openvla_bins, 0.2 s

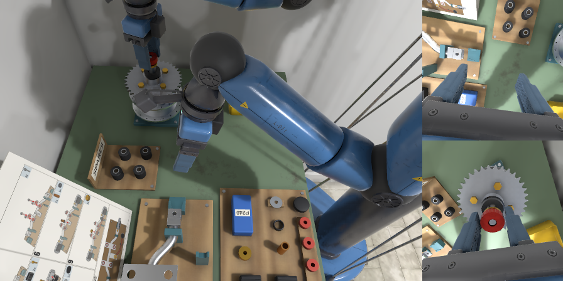R -151 -204 711, -4 56 83, 35 -77 53, 41. L -55 12 568, -28 53 80, 2 -83 56, 80. Base. Camera 676, 4 -56 -83

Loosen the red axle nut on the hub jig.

128 128 128 129 114 107 133 128 128 128 128 128 128 217 128 128 128
